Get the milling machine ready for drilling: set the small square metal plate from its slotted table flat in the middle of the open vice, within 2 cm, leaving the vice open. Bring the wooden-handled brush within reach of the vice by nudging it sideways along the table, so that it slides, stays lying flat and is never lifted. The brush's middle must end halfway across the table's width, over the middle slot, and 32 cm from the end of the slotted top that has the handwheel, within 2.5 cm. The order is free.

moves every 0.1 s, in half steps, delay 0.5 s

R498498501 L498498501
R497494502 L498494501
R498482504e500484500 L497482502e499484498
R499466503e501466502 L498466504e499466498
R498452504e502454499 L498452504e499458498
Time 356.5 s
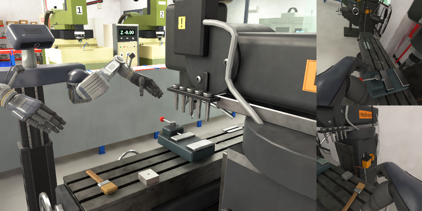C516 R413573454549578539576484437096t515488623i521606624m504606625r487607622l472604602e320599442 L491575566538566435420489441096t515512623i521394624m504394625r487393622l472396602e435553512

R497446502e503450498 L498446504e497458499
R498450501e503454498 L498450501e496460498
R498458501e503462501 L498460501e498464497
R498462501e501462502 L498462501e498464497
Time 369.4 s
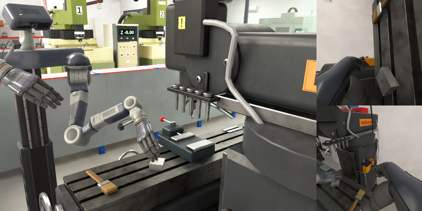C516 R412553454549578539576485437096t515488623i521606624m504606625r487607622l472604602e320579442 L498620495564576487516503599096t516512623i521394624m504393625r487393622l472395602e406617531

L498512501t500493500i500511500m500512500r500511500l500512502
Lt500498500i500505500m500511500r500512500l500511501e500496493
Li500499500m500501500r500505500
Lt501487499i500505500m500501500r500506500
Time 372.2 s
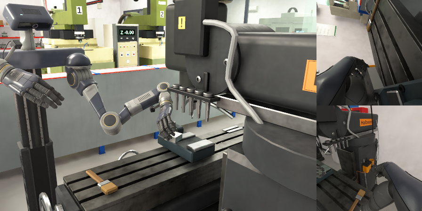C516 R413553455549578539576485437096t515488623i521606624m504606625r487607622l472604602e320579442 L516611521552576461556504583054t515486624i521417625m504416625r488423622l473421610e445603536

hold
hold
hold
L514494510499502498500
L534496518499506498500
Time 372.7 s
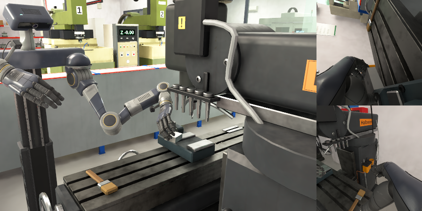C516 R413553455549578539576485437096t515488623i521606624m504606625r487607622l472604602e320579442 L516611521553576461556504583054t515486624i521417625m504416625r488423622l473421610e445603536

L551496526499508498500
L560496527499510498500
L555498528499518498500
L544498526499526496500
L533498524499530496500t499472494i499518498m501510499
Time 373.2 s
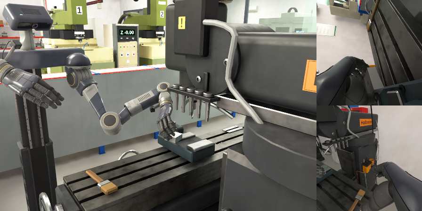C516 R413553454549578539576485437096t515488623i521606624m504606625r487607622l472604602e320579442 L518611522553575460557504582054t515486624i521417625m504416625r488423622l473421610e448601538

L525498522499530496500
L516500516499524496500
L510506510498516497500
L502512506
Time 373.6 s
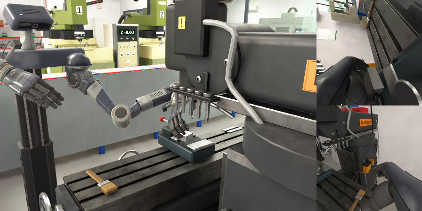C516 R413553455549578539576485437096t515488623i521606624m504606625r487607622l472604602e320580442 L531612527548575454566504575054t515486624i521417625m504416625r488423622l473421610e460593548

L497514502
L493514500
L494512502
L494506502
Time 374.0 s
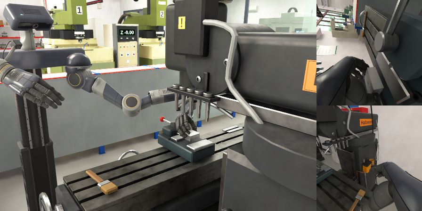C516 R413553455549578539576485437096t515488623i521606624m504606625r487607622l472604602e320580442 L537613531539573445580502560054t515486624i521417626m505416626r488423622l473421610e468584558

hold
hold
hold
R506520501498504504500 L496498501t499479496i499514498m500508498
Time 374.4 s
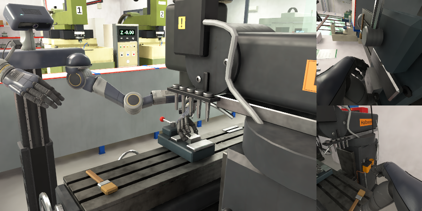C516 R413553454549578539576485437096t515488623i521606624m504606625r487607622l472604602e320580442 L537618531539573443581503559054t515486624i521417626m505416626r488423622l473421610e468585559

R514544503496508508500 Lt500493500i500505500m500503500
R524566503493512514500 L496496501t500501500i500499500m500499500r500499500l500499500
R531582503492514517500 Lt500501500i500497500m500497500r500497500l500497500
R536590502491516518500e520514508 L497496499t500502500i500496500m500496500r500496500l500496500
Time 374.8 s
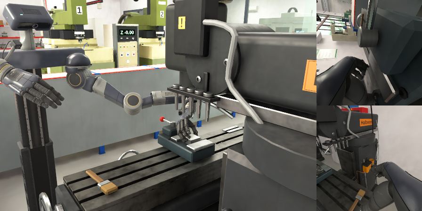C516 R413553455549578539576485437096t515488623i521606624m504606625r487607622l472604602e320580442 L537618531539573443581503559054t515486624i521417626m505416626r488423622l473421610e468586560

R536592502489516520500e522510507 L496492501t500503500i500496500m500495500r500495500l500495500
R536590502489516520500e527510508 L488482511t500514499i500489500m500489500r500486500l500489498
R534588504490516517500e534512511 L482474520t500519499i500482499m500482499r500481500l500484495
R526568502492512513500e527510508 L483472521500498500500t500519499i500484499r500481500l500484494
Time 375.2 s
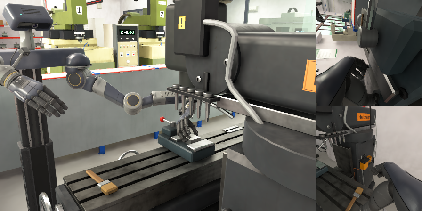C516 R417564455544583533573488432096t515488623i521606624m504606625r487607622l472604602e322583443 L537618531539573443581503559058t515489624i521416626m505416626r488422622l473420610e468585560

R517546503494508509500e522504507 L487474521502496499500l499489495e496510505
R513538501496508508500 L489474520502496499500m499497500r500492499e493526536
R513538501496506508500 L486478519500496500500l500498499e496530551
R516544502497508509500 L486476526498496501500e493524551
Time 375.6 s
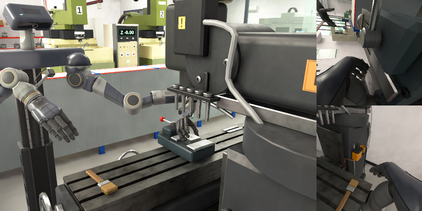C516 R426585454535591522565493425096t515488623i521606624m504606625r487607622l472604602e328585445 L536616532539573444581502559076t515497624i521407626m505406626r488411622l473410609e467586559

R524564503493510512500 L490464546498490501500e494516559
R528584503492512513500 L494458562498484501500e494512567
R526586502495510511500 L497458567500482500500e497504560
R520578501497506507500 L497464560500484500500e497500548
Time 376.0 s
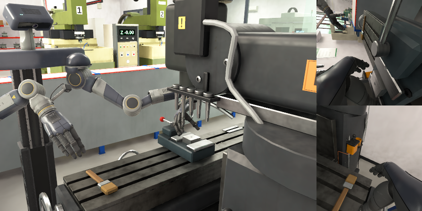C516 R430597454529594516561495421096t515488623i521606624m504606625r487607622l472604602e332586446 L534611537541573446579501561096t515512623i521396625m504394625r487394622l472398604e466591565

R512558499 L498472543499488498500e497496538
R504536499 L496480527499492498500e497496528
R497516499 L496488512
R496504501
